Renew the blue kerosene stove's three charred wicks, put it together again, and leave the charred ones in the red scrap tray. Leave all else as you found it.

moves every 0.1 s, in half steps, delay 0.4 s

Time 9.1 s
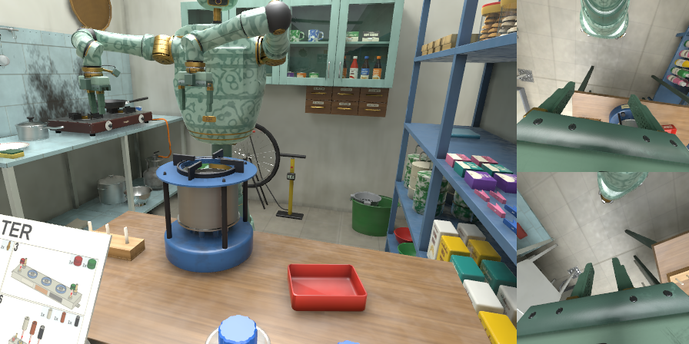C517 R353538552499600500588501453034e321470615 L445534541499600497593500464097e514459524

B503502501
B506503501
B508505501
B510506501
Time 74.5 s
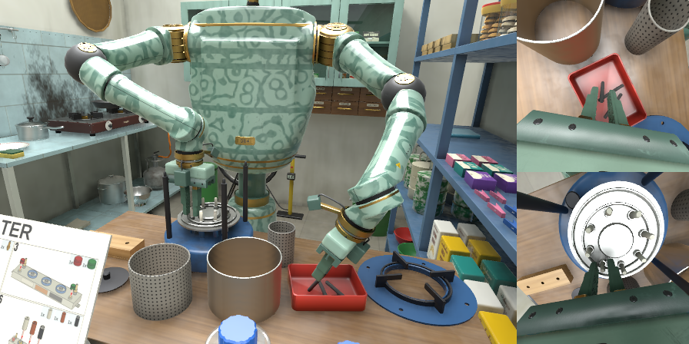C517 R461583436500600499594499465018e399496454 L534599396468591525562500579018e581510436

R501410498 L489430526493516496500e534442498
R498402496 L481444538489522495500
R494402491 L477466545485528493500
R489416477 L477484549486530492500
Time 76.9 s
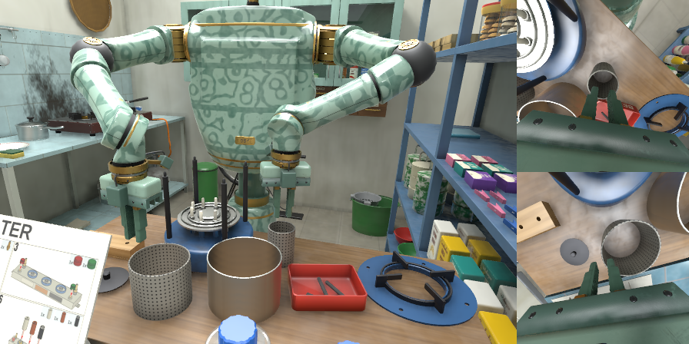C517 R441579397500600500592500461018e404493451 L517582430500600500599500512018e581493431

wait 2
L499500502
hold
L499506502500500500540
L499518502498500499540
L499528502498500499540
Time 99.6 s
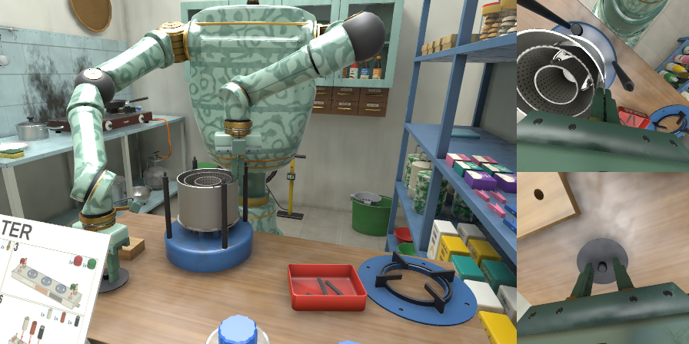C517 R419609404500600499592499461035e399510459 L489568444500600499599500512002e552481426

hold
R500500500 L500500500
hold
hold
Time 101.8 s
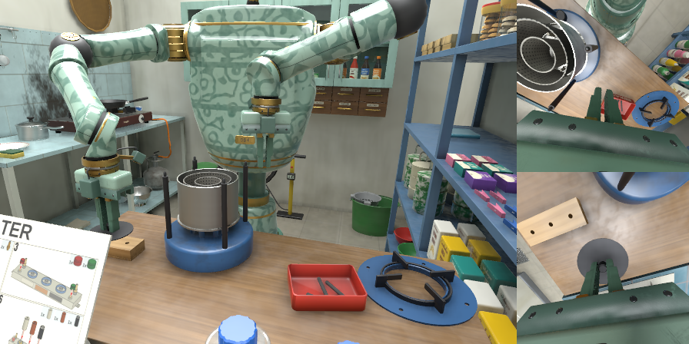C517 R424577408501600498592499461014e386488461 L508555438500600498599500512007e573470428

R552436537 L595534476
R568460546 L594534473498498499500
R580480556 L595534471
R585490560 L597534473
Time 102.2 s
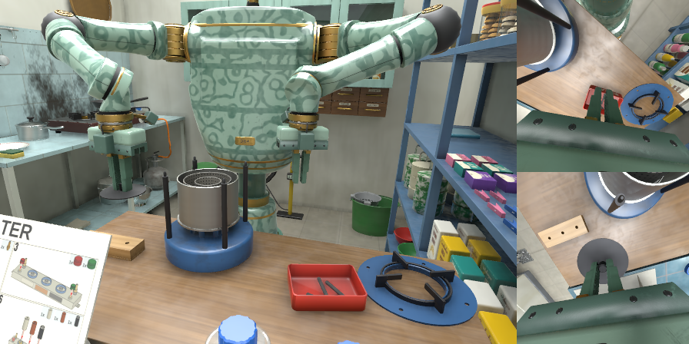C517 R431556413501600498592498462014e383476463 L529563432500600498599500512007e595476436

R585494560 L596534474498500499500
R584494558 L594532473
R579494555 L594532473
R567496548 L594532473
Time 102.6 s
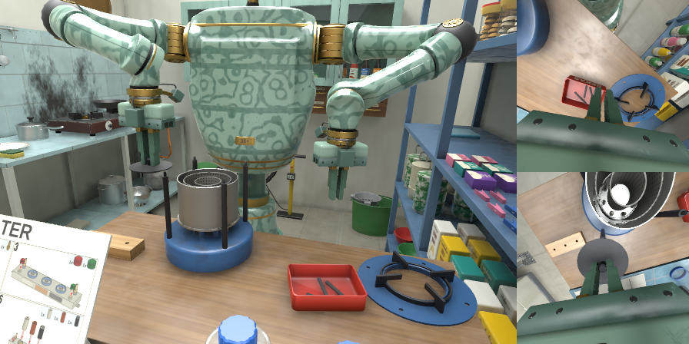C517 R445547423501600499592499462014e386471461 L550570426500600498599500512007e611481449

R552498537 L596534474
R528498519 L596534474
R507498507 L594532473
L591532474498500499500
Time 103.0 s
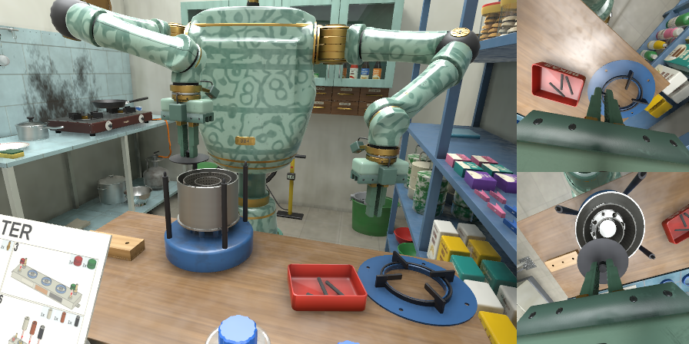C517 R461546435501600499592499461014e396471454 L569577421500600498599500512007e620484460

L587530476
R500498500500502500500 L575524481
L557520483
L531510491498500499500
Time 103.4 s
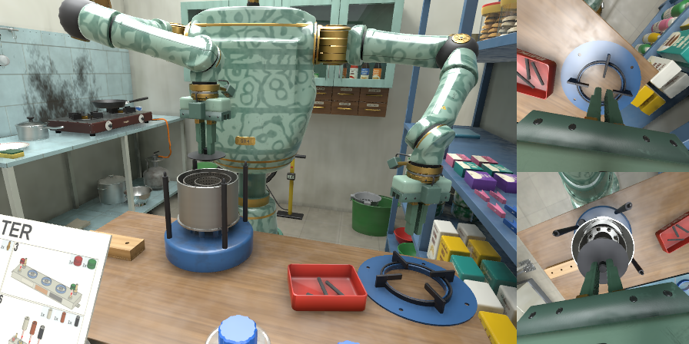C517 R471545441501600499592499461014e401472451 L593586415500600498599500512007e623486465

hold
L500498500
hold
R500502500 L500502500498500499540
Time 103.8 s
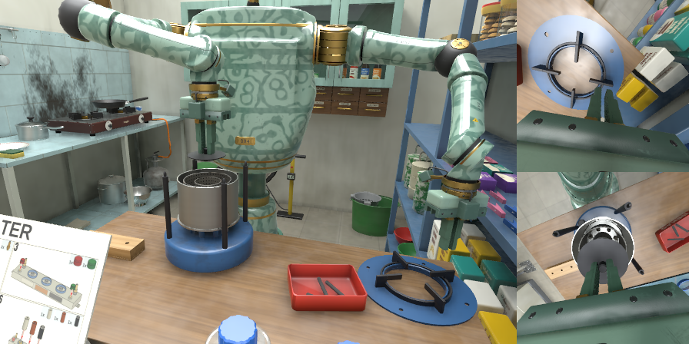C517 R471545441501600499592499461014e401472451 L609592410500600497599500512007e623489465

R500512500 L500512500500500500540
R501524503 L500524500500500500540
R502532501 L499534497500500500540
R502536501499498502500 L502540497498498499540
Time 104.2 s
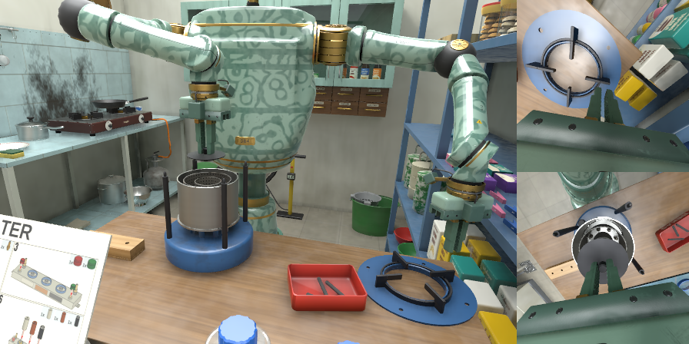C517 R471545441501600499592499461014e401472451 L611592410501600497599500512007e623489466

R502534501 L501540498498498499513
R501530503 L500538500
R499526502 L500534500
R499522502 L501530498
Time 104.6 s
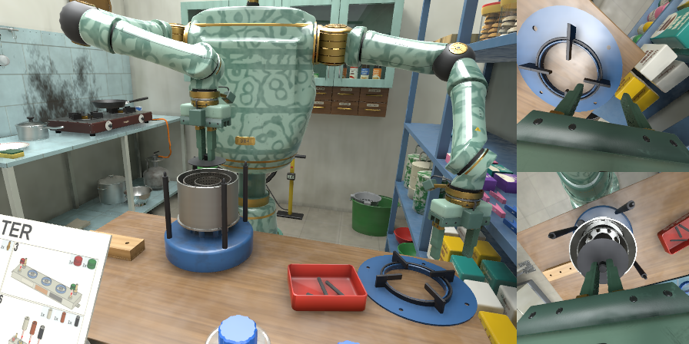C517 R471550441501600500592499461014e402475450 L611597410501600497599500512084e621491463

R500518500 L503526499
R500516500 L502524501501500498500
R499512502 L500518500
R499510502 L498516499
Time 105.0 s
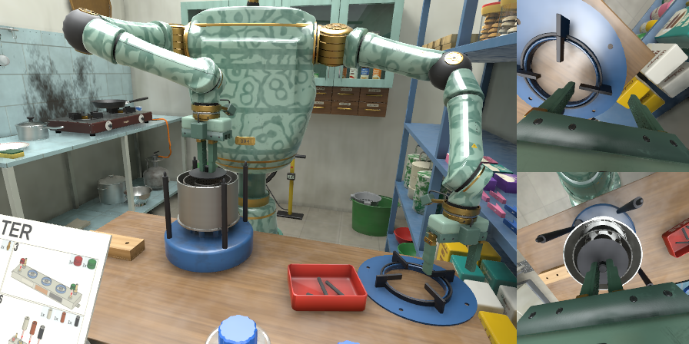C517 R471557441500600499592500462014e403479450 L611606409501600496599500513097e618496460

L500514500
L500512500
hold
hold
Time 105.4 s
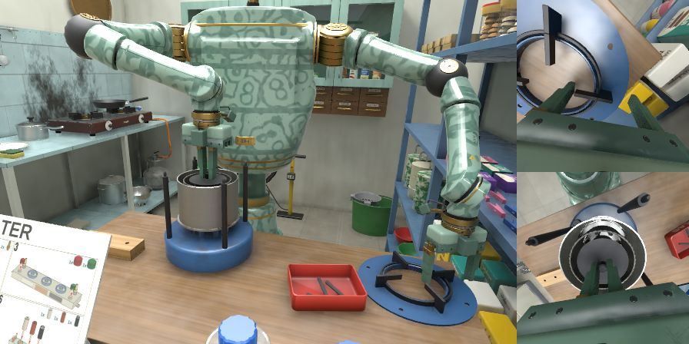C517 R471561441500600499592499461014e403481449 L611611409501600497599499513097e615500458

hold
R500500500500500500514 L501504503500500500482
hold
R500498500
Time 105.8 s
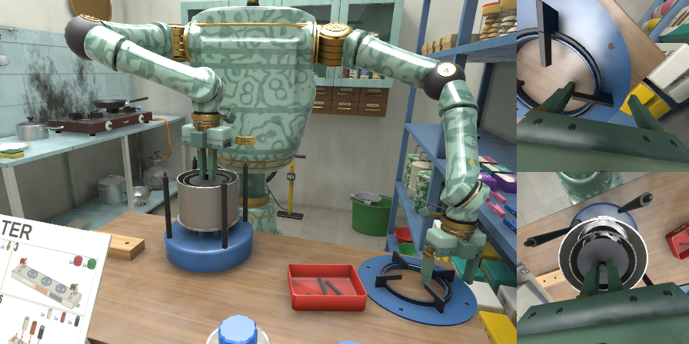C517 R471562441500600499592499461014e404482449 L611613409501600496599499513096e614502457

R500492500
R498472499
R493452500 L494500499
R471448501 L494488499499500497504
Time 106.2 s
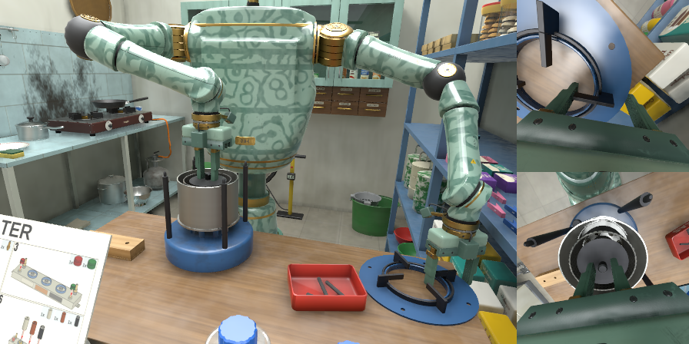C517 R471562441500600499592500462028e404482449 L612613409500600496599500513085e615502458

R446452500 L494470499
R417464501 L493444500
R399476504 L489426503500500504500e528450519
R394482505 L474418508500502504500
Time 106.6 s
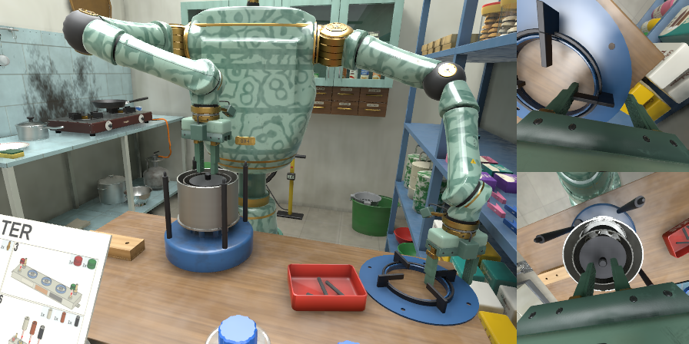C517 R471556441500600499592499462028e402478450 L612613409501600496599500513085e614502458

R394484505502502501500 L453418511501504503500
R393486502 L432424515501506503500
R391486501 L419430518500508504500
R391484501502500501500 L413434519500508504500
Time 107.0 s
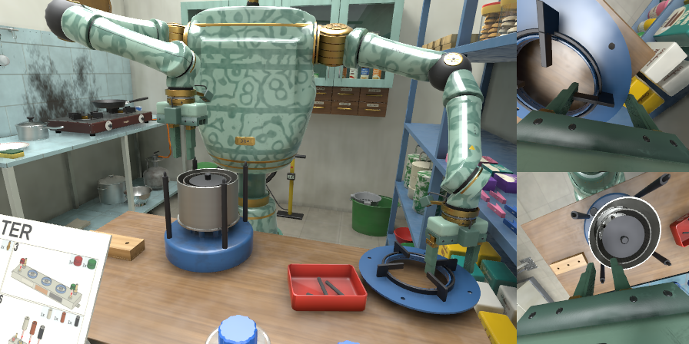C517 R454548441501600499592499462028e387471460 L611604409503600496599498512085e618495460

R393484502 L412436521500508504500
R396486502 L412436521501508503500
R398486501 L413436519501510503500
R413488500 L411436518500510504500e488476478
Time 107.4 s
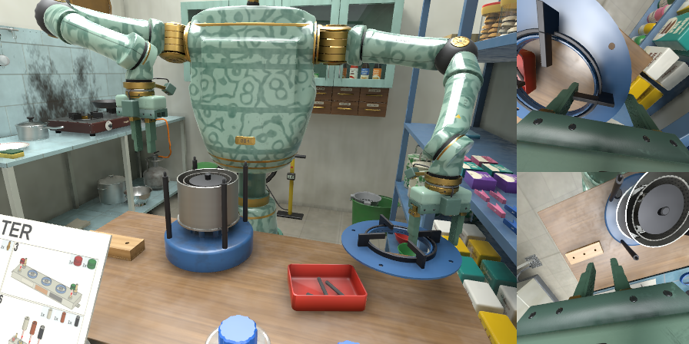C517 R431544441501600499592499461028e371468478 L598588412503600496600497508085e623487465

R432490500 L412436521501508506500e483476473
R461496502 L412436521502508504500
R487498502 L412436521501510503500
L413436519501510503500
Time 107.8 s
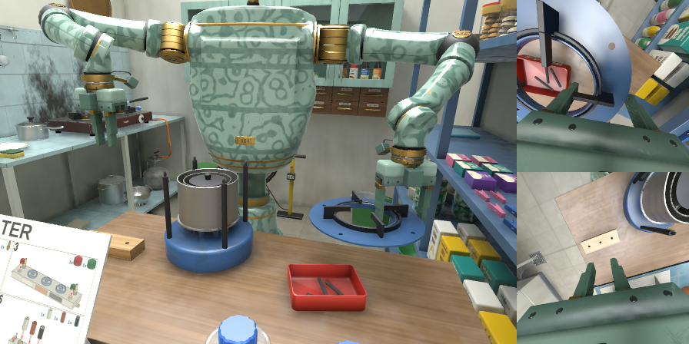C517 R408541441501600499592499461028e362469496 L579575416503600496600497501085e622483464

L414438522501508506500
L411442523501508506500
L409448522501510503500
L404466523501512503500
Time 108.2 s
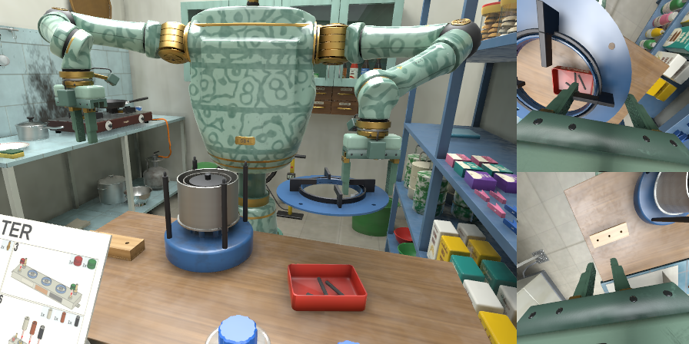C517 R399540442500600499592499461028e360470502 L560561420503600495600497495085e617478456

L398482524502512504500
L397492526502510504500
L397496523500510504500
L397496523501512506500
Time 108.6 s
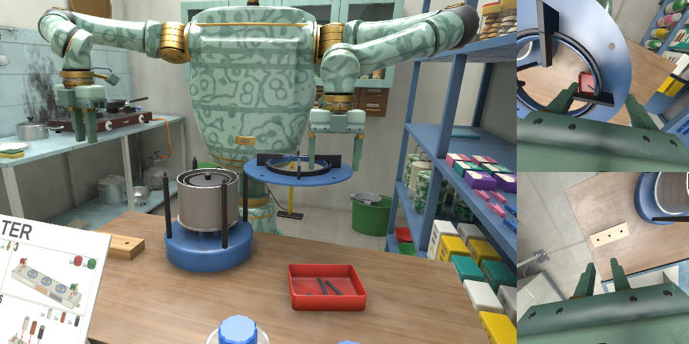C517 R399540441500600499592500461028e360470501 L541549424502600496599497489085e607472445

L398496524501512506500
L401496524501510506500
L404500523502510504500
L421510517502508504500
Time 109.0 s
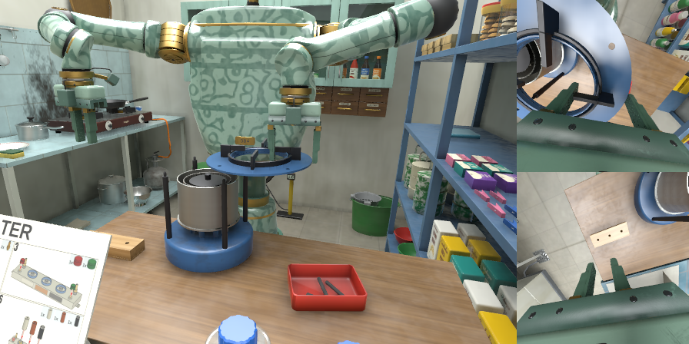C517 R398540441500600500592500461028e360470501 L518548429503600495598497481085e586468433

L443518512500506504500
L471512508
L492502502
hold
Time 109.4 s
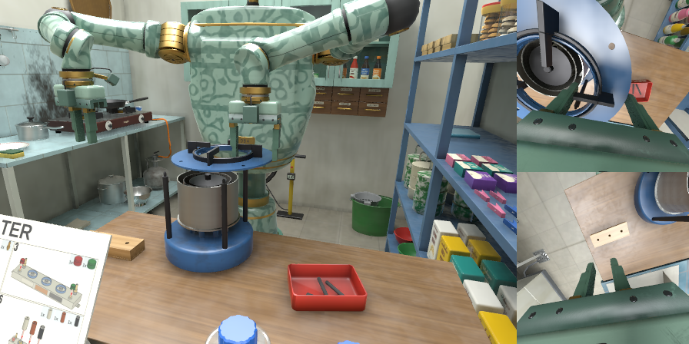C517 R398540441500600499592500461028e360470501 L499548433502600496597497474085e564468427

hold
L499496502
hold
hold
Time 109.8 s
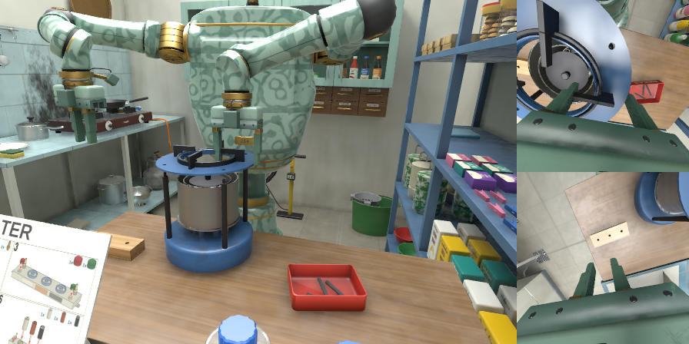C517 R398540441500600499592500461028e360470501 L489551436502600495596497471085e556470426

hold
hold
hold
hold
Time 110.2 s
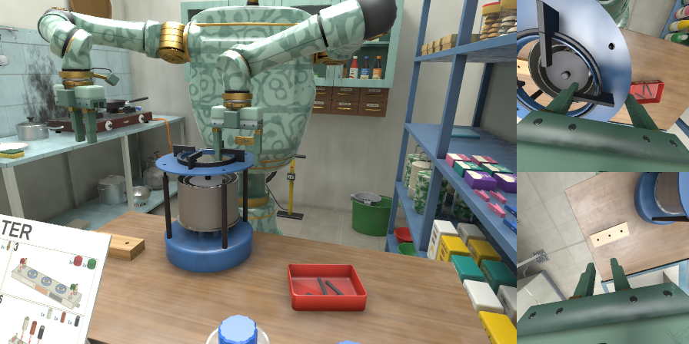C517 R398540441500600499592500461028e360470501 L489551436502600495596497471085e556470426

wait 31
L500512500501500506500
L498526499502500508500
L498528499
L500520500
L501508503
hold
hold
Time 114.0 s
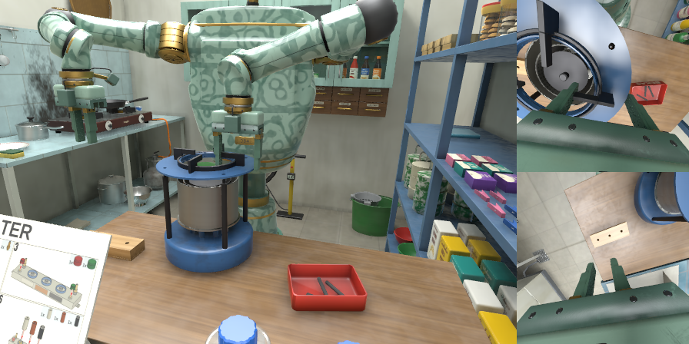C517 R398540441500600499592500461028e360470501 L489555435500600496596499471085e556473426

hold
L499496502501500503510
L499494502501500503509
L500494500
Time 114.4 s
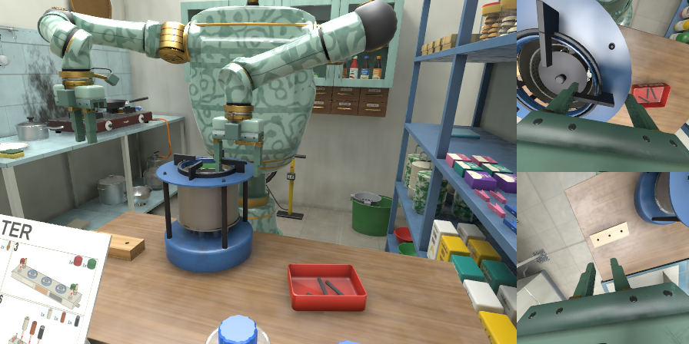C517 R398540441500600499592500461028e360470501 L489558435499600496596499471085e556476425

L502492501
R500500500 L502476501
L502456501
L506436501
L516424501
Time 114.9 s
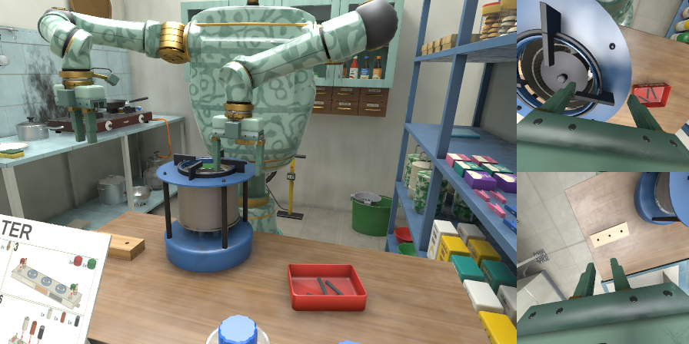C517 R398540441500600499592500461028e360470501 L489557435499600496596500471094e557475426

L540428503
L562436505
L574444506
L576452507
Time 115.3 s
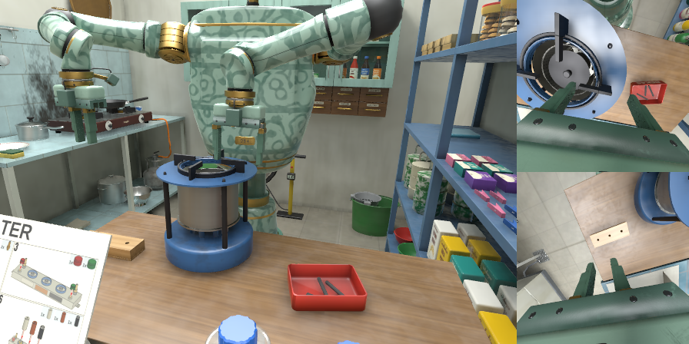C517 R398540441500600499592500461028e360470501 L489548435498600496596501471094e559469426

L566462508
L551470505
L528482503
hold
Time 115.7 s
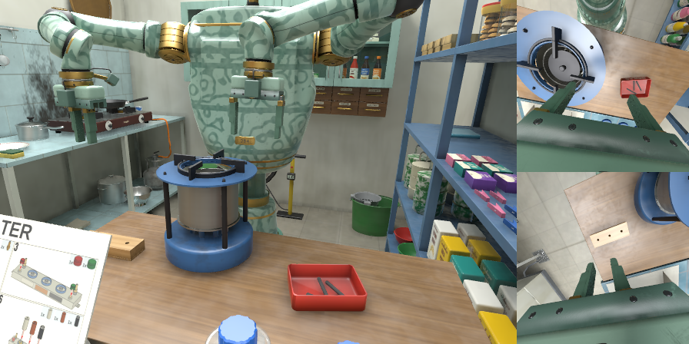C517 R398540441500600499592500461028e360470501 L499535436497600496596501471094e573458430

hold
hold
hold
hold
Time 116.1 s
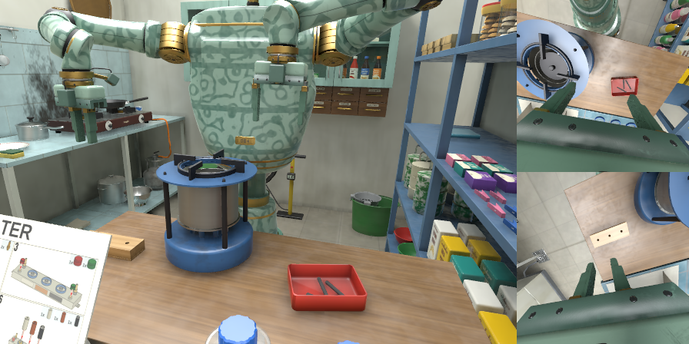C517 R398540441500600499592500461028e360470501 L512527437497600496596501471094e585454435

L502500501
hold
hold
hold
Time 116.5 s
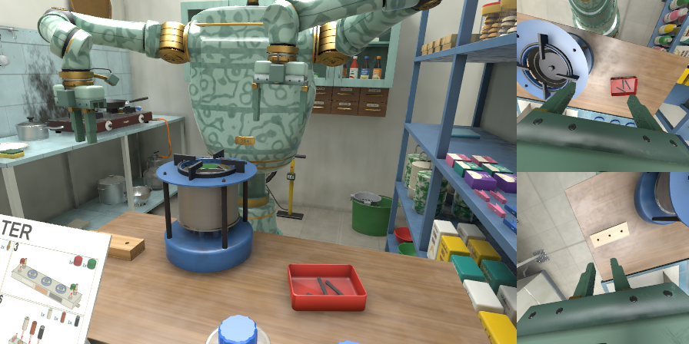C517 R398540441500600499592500461028e360470501 L512527437498600496596501471094e584454435

hold
hold
hold
hold
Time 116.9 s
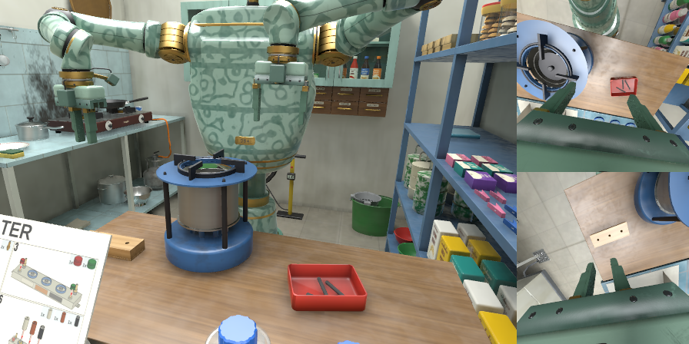C517 R398540441500600499592500461028e360470501 L512527437498600496596501471094e584454435

hold
hold
hold
hold
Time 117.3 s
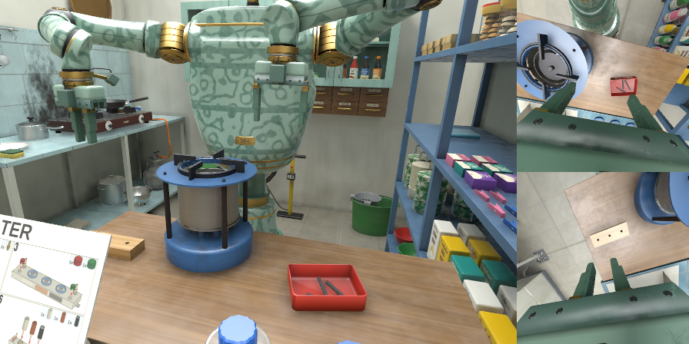C517 R398540441500600499592500461028e360470501 L512527437498600497596501471094e584454435

done
